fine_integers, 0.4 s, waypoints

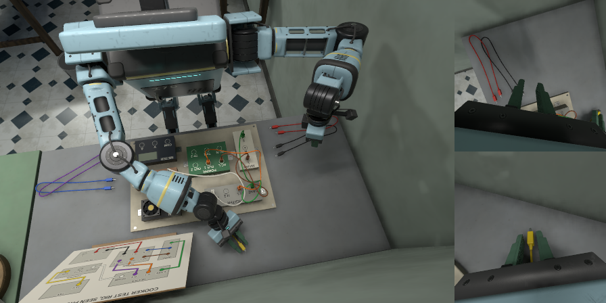R 685 140 18, 62 48 -62, 61 -79 0, 25. L 410 432 216, 12 23 -96, 87 -49 -1, 25. Base. Camera 718 82 932, -40 7 -91, 16 99 0
68491,14007,1780,-24598,-8377,-11976,2543,40981,43225,21635,-25766,-14980,-3428,2494,0,0,0

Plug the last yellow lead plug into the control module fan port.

68524,13996,933,-24591,-8385,-11987,2543,41071,43209,21589,-25779,-15001,-3318,2494,-60,-5,4
